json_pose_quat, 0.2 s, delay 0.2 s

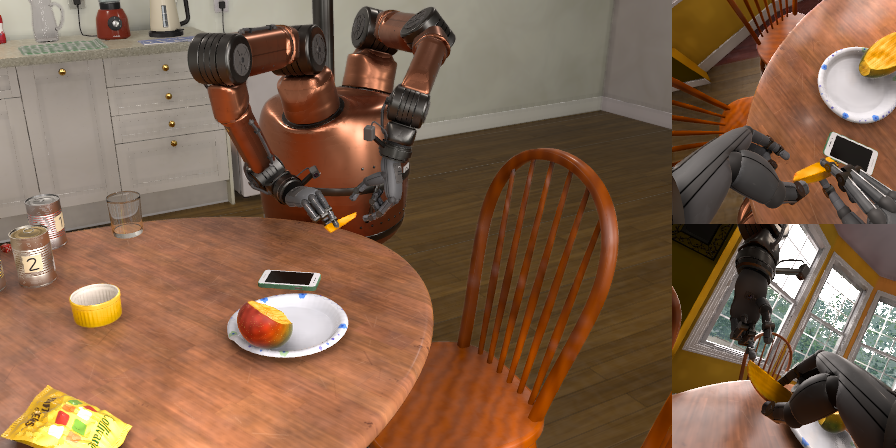R 277 -388 113, 71 5 -70, 61 -54 58, 13, tips 12 20 105, 13 55 106, 5 37 60, -8 34 54. L 327 -358 150, -73 -27 -63, -67 6 74, 21, tips 13 -16 105, 13 -63 105, 5 -37 63, -8 -34 56. Camera 1051 -1456 665, -54 75 -39, 82 58 -2
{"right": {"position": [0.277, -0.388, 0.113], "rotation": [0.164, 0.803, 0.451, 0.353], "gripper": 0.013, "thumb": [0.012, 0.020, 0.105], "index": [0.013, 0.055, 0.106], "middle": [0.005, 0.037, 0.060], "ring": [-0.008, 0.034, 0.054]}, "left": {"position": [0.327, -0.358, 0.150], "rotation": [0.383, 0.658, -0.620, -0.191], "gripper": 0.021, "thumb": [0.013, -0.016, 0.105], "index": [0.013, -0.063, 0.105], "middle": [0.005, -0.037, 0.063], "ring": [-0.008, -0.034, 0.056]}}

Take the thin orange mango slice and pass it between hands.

{"right": {"gripper": 0.000, "thumb": [0.013, 0.026, 0.104], "index": [0.013, 0.049, 0.106], "middle": [0.005, 0.037, 0.061], "ring": [-0.009, 0.034, 0.054]}, "left": {"position": [0.313, -0.361, 0.135], "rotation": [0.383, 0.654, -0.626, -0.183], "gripper": 0.016, "thumb": [0.013, -0.020, 0.105], "index": [0.013, -0.059, 0.105], "middle": [0.004, -0.037, 0.063], "ring": [-0.008, -0.034, 0.055]}}
